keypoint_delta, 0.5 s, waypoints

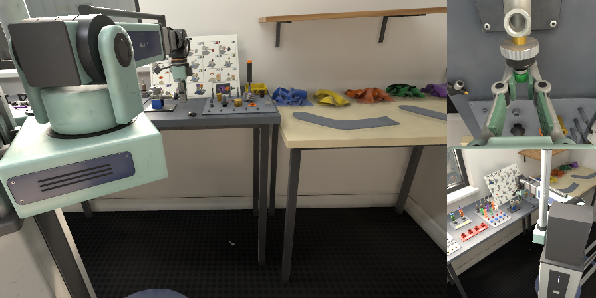R -178 269 1050, 0 100 0, 3 0 100, 11. Base. Camera 1161, -2 44 90, 100 5 0

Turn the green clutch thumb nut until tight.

R501506539498477427497491401
